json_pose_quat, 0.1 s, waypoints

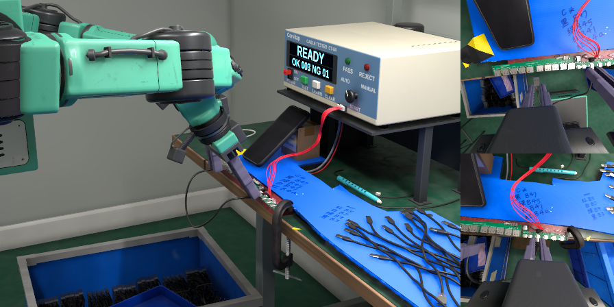R 534 116 12, 50 -2 -87, -3 -100 1, 8. L 517 242 25, 14 -1 -99, -4 -100 0, 11. Camera -1 -948 497, 40 86 -33, 91 -42 -1
{"right": {"position": [0.534, 0.116, 0.012], "rotation": [0.007, 0.966, -0.014, 0.258], "gripper": 0.008}, "left": {"position": [0.517, 0.242, 0.025], "rotation": [0.003, 0.997, -0.018, 0.072], "gripper": 0.011}}

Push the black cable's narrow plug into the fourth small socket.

{"right": {"position": [0.542, 0.115, 0.012], "rotation": [0.005, 0.963, -0.015, 0.269], "gripper": 0.000}, "left": {"position": [0.518, 0.242, 0.024], "rotation": [0.002, 0.997, -0.013, 0.072], "gripper": 0.000}}
